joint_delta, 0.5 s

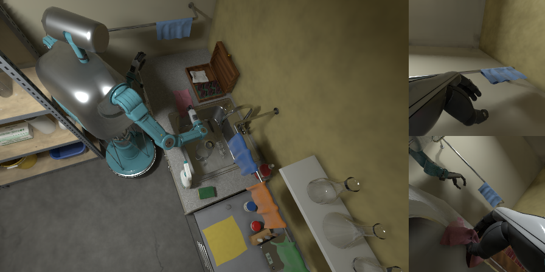R joints 3 36 2 60 126 -76 -111, 392 -339 23, 38 60 -71, 38 60 70, 20, tips 15 30 124, 21 64 125, 4 66 125. L joints 1 12 -50 96 62 69 -72, 427 101 190, 97 21 -11, -11 -2 -99, 33, tips 15 -23 124, 21 -71 125, 4 -71 125. Torso joints 465. Base. Camera -234 -733 1278, 40 14 -91, 61 -78 15

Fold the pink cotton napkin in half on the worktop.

R503500502485501490491491t500504500i500495500m500495500 L500500500500500500500501t500500500i500500500m500500500 B500500500
